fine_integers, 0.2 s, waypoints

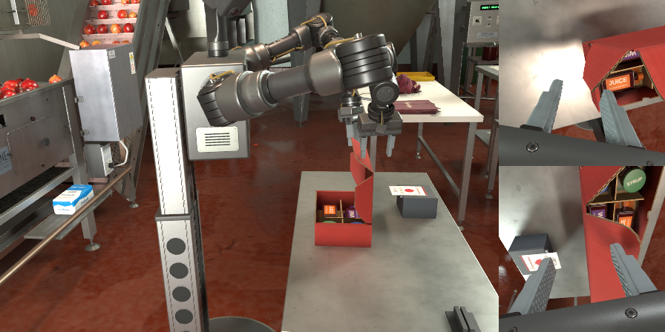R 493 -158 285, 3 31 -95, -100 1 -3, 62. L 487 102 239, 6 -20 -98, -53 -84 14, 42. Base. Camera 148 -1401 705, -1 94 -34, 100 0 -4
49254,-15804,28467,-20325,20418,2886,6221,48743,10221,23927,28478,-8109,1719,4243,0,0,0

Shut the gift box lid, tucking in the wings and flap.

50668,-20252,26106,-20725,19166,3201,6400,50013,11624,23016,28540,-3367,734,4985,-2,0,-1
